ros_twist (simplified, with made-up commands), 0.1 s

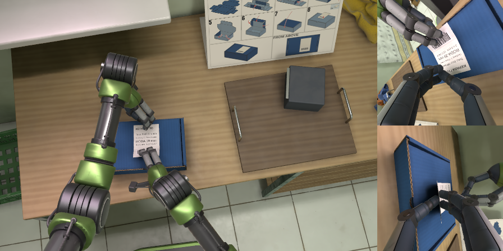R 488 7 101, 78 29 -56, 59 -4 81, 0, tips 0 -8 145, 12 5 146, -12 5 146. L 577 -4 125, -49 -36 -79, 45 67 -59, 0, tips 0 6 144, 12 -3 146, -12 -3 146. Base. Camera 212 -87 1354, 27 -3 -96, -12 -99 0

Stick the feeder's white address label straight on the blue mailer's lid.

right_twist: {linear: {x: 0.000, y: 0.000, z: 0.000}, angular: {x: 0.00, y: 0.00, z: 0.00}}
right_gripper: {position: 0.000}
right_thumb: {thumb_x: 0.000, thumb_y: 0.000, thumb_z: 0.000}
right_index: {index_x: 0.000, index_y: 0.000, index_z: 0.000}
right_middle: {middle_x: 0.000, middle_y: 0.000, middle_z: 0.000}
left_twist: {linear: {x: -0.035, y: 0.003, z: -0.089}, angular: {x: 0.00, y: 0.00, z: 0.00}}
left_gripper: {position: 0.000}
left_thumb: {thumb_x: 0.000, thumb_y: 0.000, thumb_z: 0.000}
left_index: {index_x: 0.000, index_y: 0.000, index_z: 0.000}
left_middle: {middle_x: 0.000, middle_y: 0.000, middle_z: 0.000}
cmd_vel: {linear: {x: 0.000, y: 0.000}, angular: {z: 0.00}}
